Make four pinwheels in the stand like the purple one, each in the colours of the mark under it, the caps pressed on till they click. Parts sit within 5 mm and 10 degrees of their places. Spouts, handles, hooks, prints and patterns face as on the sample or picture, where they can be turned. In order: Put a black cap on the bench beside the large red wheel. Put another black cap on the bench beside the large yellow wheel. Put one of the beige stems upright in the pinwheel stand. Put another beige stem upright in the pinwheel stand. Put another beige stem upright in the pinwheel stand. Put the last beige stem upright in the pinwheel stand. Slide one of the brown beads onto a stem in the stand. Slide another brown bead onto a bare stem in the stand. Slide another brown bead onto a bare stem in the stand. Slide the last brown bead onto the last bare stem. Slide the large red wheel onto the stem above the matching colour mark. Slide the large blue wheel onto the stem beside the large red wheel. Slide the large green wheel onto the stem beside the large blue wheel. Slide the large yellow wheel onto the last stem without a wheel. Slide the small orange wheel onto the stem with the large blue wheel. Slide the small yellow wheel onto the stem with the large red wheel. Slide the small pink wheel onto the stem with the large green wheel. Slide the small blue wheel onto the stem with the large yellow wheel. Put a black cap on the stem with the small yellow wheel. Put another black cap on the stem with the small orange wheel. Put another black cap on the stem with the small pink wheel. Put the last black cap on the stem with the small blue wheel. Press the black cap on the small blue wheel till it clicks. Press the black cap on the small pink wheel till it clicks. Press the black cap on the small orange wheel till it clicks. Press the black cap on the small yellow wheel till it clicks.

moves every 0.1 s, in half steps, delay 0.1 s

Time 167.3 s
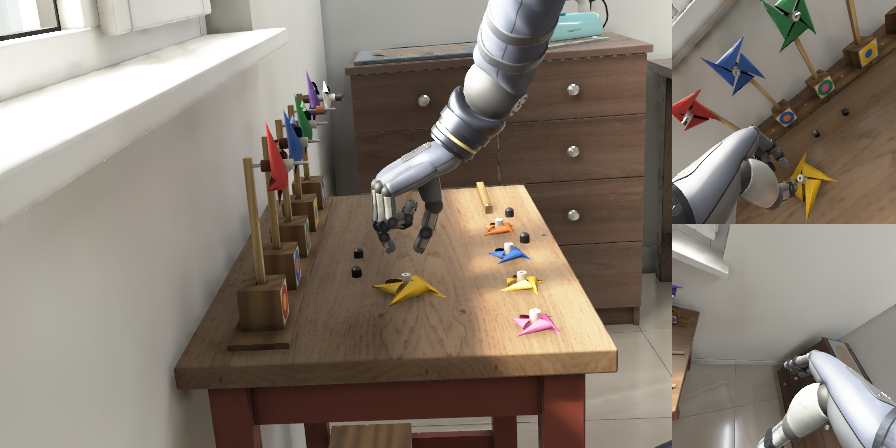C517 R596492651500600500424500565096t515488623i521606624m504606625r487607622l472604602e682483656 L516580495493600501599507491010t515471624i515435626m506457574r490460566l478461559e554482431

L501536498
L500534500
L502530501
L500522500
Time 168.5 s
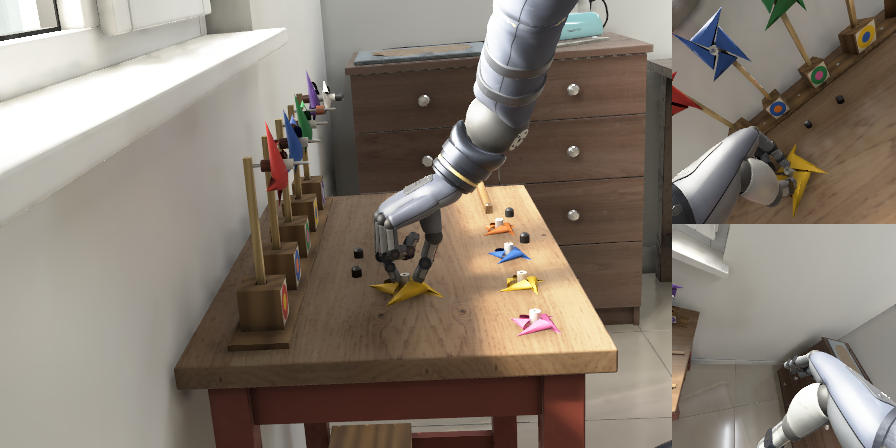C517 R596492651500600500424500565096t515488623i521606624m504606625r487607622l472604602e682483656 L516590495493600501599507491004t515468625i516439626m506457574r490460566l478461559e553488434

Lt500495500
Lt500494500
Lt500493499
Lt500492499i500501500
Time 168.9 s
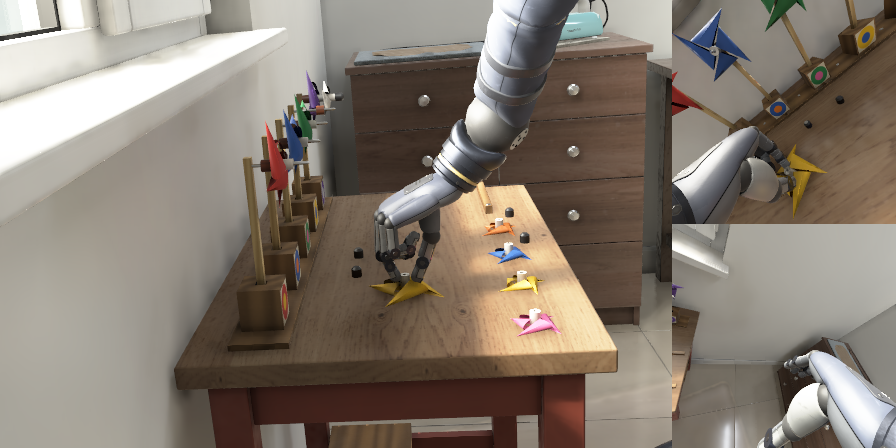C517 R596492651500600500424500565096t515488623i521606624m504606625r487607622l472604602e682483656 L516590495494600501599506491003t515466625i516439626m506457574r490460566l478461559e553488434

Lt500494498i500504499
Lt501492497i501509497m500500498r500500498l501500498
Lm500500497r500500497
Lt501493498m500500497l501499497
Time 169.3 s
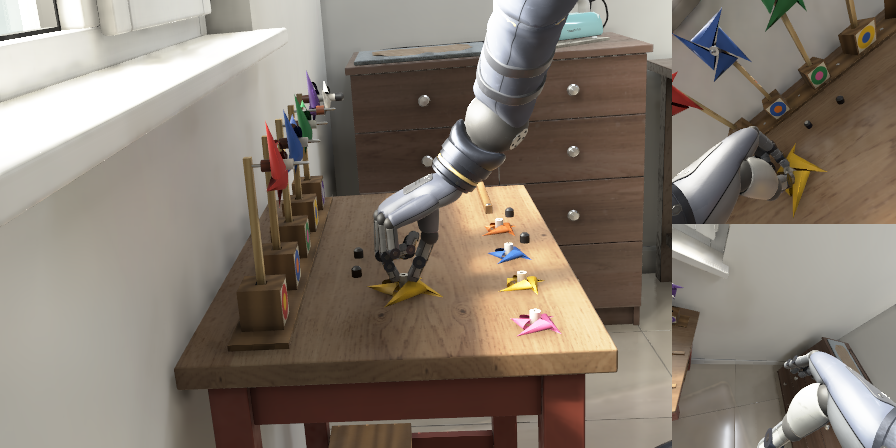C517 R596492651500600500424500565096t515488623i521606624m504606625r487607622l472604602e682483656 L516590495494600501599506491000t515461624i515439626m506457573r490460565l479461558e553488434

Li501508498m500500497r500500497
Lm500500497r500500497l501500498
Lt500493498m500500497l500500498
Lm500500497r500500497l500500498
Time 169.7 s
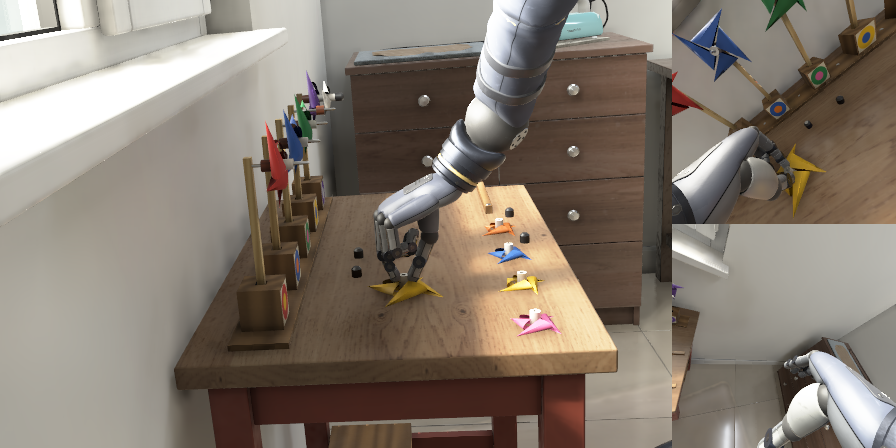C517 R596492651500600500424500565096t515488623i521606624m504606625r487607622l472604602e682483656 L516590495494600501599506491000t515461624i515439626m507456569r490460561l479460555e553488434

L500500500499502502500
L502484501496504507500m500500497r500499498l500499498
L502466504494508516500
L503454518491510526500
L505452532489512532500m500499499r500499499
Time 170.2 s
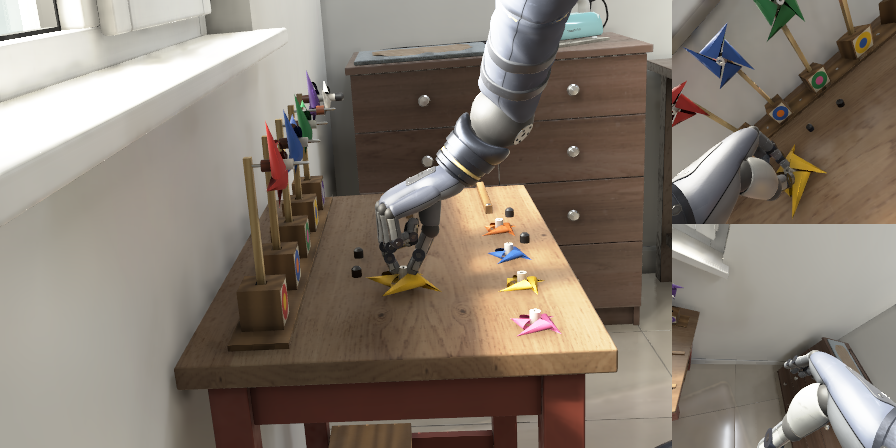C517 R596492651500600500424500565096t515488623i521606624m504606625r487607622l472604602e682483656 L516586495488599499598512487000t515461625i515439626m507456566r490459559l478459553e553487433

L506456544488514534500
L503462549488514534500e486530527
L503466557488514534500
L502468561488514534500
